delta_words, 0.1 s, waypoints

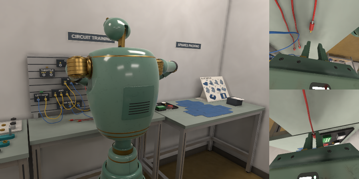R 162 460 1544, 43 86 27, -53 0 85, 12. L -244 472 1284, -44 86 -27, 51 -1 -86, 26. Base. Camera 523, 1 20 98, 100 -5 0

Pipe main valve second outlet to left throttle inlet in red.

R right 6 away 3 tipaway 0 close 12 L right 21 up 2 away 35 tipaway 0 B500500500
